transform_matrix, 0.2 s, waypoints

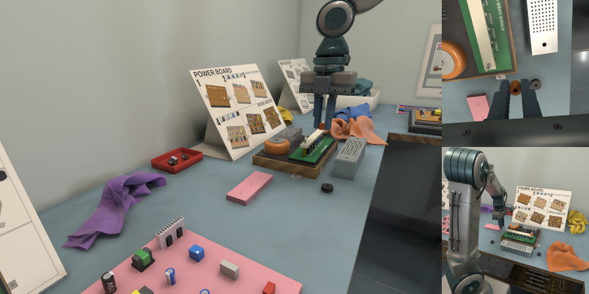R 453 48 941, 0 0 -100, -100 5 0, 14. Base. Camera 309 660 1105, 56 -76 -35, -81 -58 -4
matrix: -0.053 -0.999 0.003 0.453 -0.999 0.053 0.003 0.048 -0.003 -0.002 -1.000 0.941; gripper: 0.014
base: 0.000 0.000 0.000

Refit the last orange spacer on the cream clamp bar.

matrix: -0.001 -1.000 0.002 0.487 -1.000 0.001 0.003 0.033 -0.003 -0.002 -1.000 0.942; gripper: 0.009
